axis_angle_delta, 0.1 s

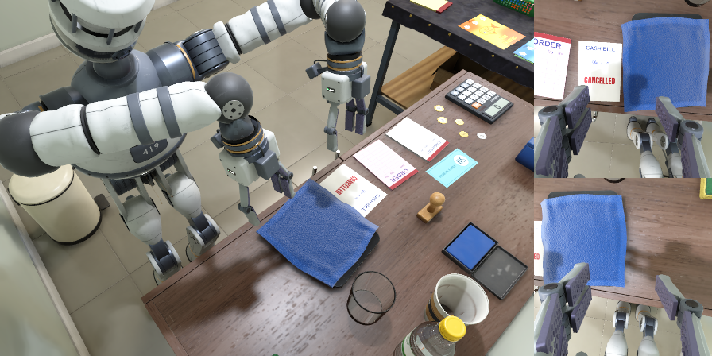R 440 71 1021, 23 12 -97, 14 -99 -9, 70. L 412 302 1020, 25 -5 -97, 12 -99 8, 70. Camera 729 -173 1584, -47 39 -79, 64 77 0

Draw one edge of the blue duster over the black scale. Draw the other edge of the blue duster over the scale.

done
